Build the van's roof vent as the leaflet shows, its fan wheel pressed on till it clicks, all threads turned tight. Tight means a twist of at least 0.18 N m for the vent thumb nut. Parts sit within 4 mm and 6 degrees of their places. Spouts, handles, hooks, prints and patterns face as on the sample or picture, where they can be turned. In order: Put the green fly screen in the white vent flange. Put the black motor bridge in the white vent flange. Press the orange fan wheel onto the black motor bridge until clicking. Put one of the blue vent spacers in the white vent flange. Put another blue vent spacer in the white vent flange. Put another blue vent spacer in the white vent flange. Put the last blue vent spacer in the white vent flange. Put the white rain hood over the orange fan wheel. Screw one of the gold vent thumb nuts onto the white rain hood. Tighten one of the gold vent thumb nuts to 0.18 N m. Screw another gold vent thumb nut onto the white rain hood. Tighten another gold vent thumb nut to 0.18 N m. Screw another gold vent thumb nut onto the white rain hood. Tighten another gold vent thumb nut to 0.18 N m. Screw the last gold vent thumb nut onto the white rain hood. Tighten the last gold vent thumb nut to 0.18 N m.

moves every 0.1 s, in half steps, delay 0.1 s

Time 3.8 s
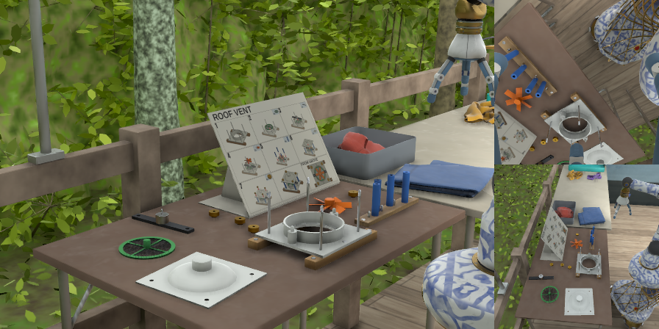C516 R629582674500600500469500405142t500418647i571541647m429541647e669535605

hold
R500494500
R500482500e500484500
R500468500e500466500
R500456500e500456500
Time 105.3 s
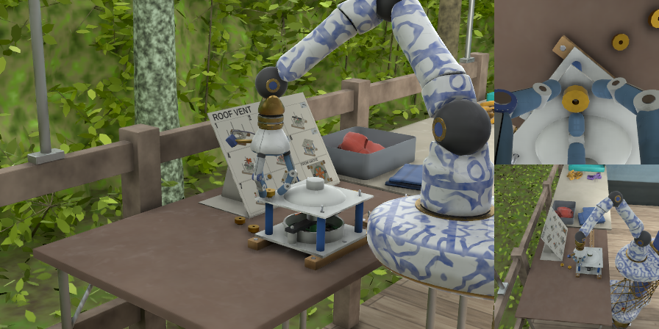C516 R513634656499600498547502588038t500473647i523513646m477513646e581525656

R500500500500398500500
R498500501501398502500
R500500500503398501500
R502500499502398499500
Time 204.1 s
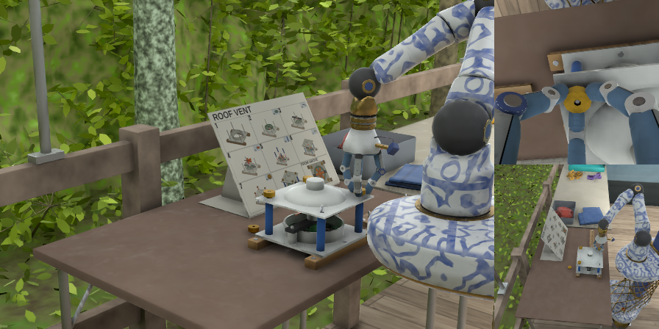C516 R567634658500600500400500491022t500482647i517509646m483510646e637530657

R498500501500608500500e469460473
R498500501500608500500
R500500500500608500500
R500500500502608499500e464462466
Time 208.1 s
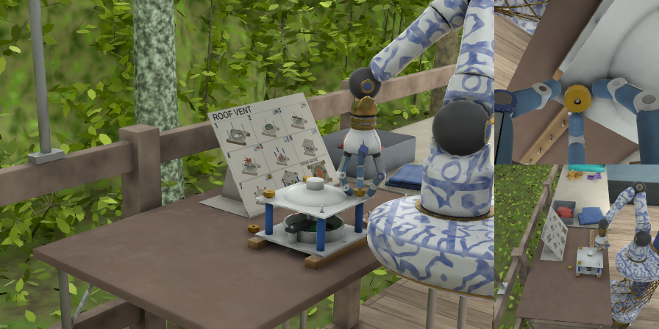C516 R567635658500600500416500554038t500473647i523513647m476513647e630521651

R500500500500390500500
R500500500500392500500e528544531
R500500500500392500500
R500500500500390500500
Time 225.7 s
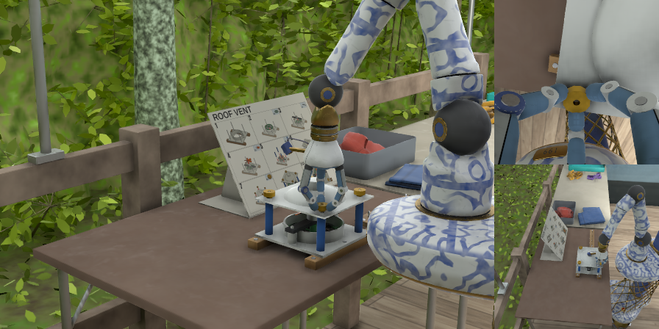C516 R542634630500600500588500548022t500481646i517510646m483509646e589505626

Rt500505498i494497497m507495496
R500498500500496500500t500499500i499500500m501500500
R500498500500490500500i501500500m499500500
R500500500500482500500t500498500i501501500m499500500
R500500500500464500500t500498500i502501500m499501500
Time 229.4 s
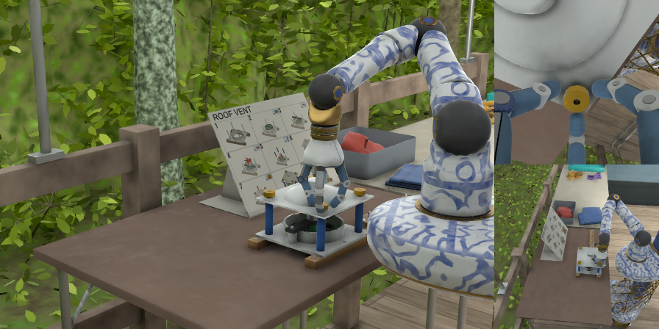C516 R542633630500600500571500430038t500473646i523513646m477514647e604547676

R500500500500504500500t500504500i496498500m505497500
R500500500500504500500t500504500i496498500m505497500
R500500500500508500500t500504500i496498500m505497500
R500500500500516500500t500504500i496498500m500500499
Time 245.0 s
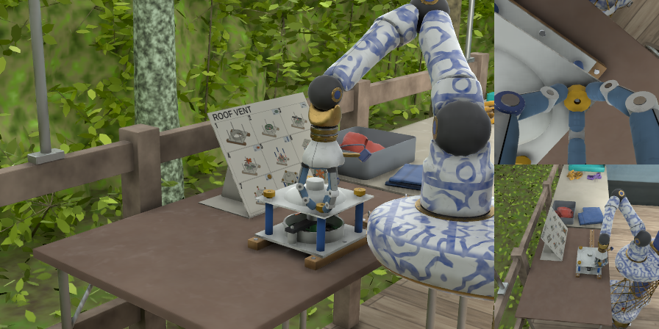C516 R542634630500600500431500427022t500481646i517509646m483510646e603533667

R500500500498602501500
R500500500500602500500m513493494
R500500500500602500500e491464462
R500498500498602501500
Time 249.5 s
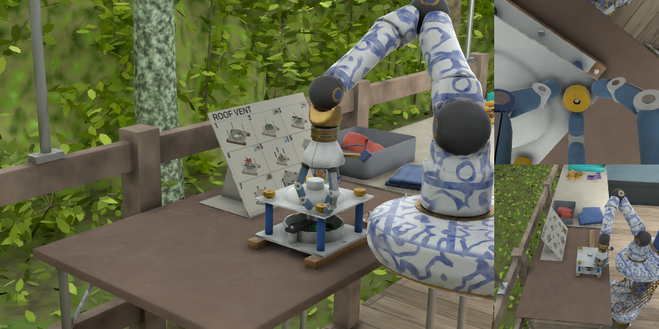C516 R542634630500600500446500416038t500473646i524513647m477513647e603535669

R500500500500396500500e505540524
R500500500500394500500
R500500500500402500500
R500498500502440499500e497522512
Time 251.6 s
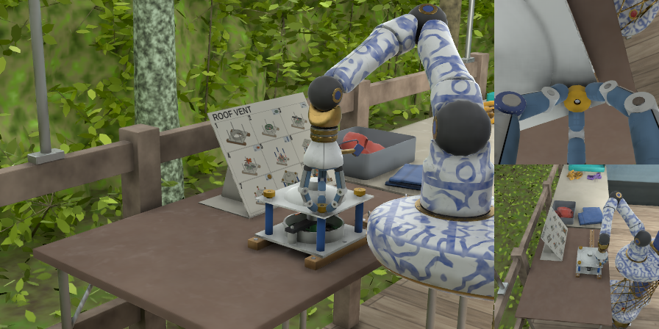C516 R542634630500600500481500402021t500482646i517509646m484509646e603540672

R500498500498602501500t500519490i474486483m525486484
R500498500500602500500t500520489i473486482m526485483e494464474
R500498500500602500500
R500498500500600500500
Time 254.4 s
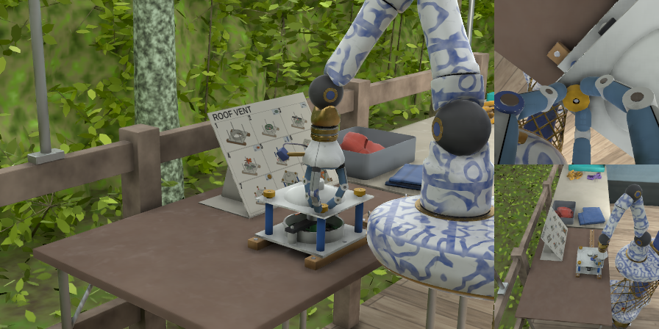C516 R542634630500600500548501588025t500479647i520502646m487516646e592507633

R500460500t500495499i504505500m494501499
R503436501t500489500i508510501m488502500
R503418501t500484501i512513502m483504501
R502424499t500482501i514514501m481506501e534476417
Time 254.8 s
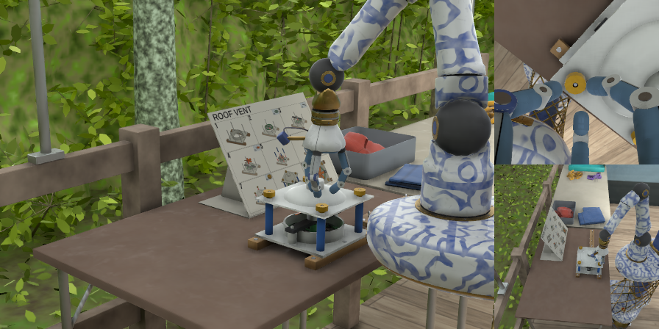C516 R542623631499600500548500588038t500472646i525509646m479517646e598504625

R501440497499500498500t500488500e531490463
R499446498i506506500m492503500e544502512
R501448502t500498500
R501454502i501502500
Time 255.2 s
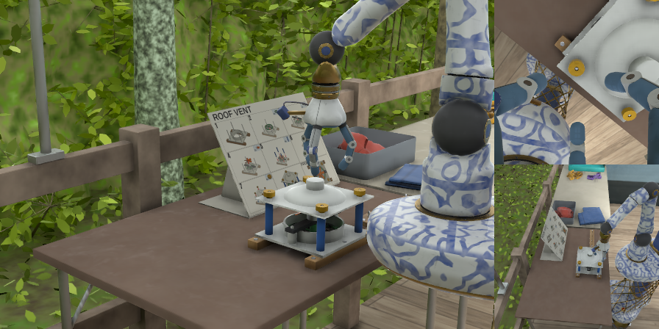C516 R542610630499600500548500588068t500458646i536520647m464522647e606501616

R500472500
R500490500m499499500
hold
hold
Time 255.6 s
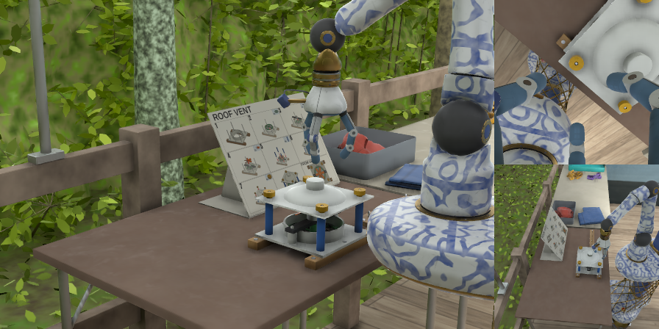C516 R542605630500600500548500588070t500457647i537521647m463522647e612502619

hold
hold
hold
hold
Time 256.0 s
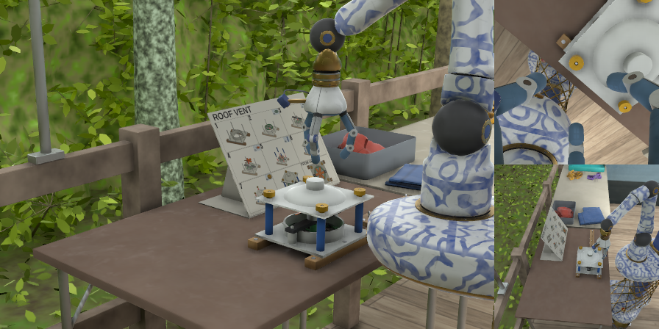C516 R542605630500600500548500588070t500457647i537521647m463521647e611502619

hold
hold
hold
hold
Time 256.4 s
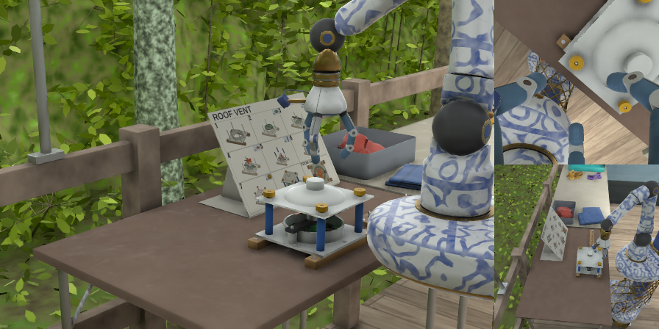C516 R542605630500600500548500588070t500457647i537521647m463521647e611502619

done
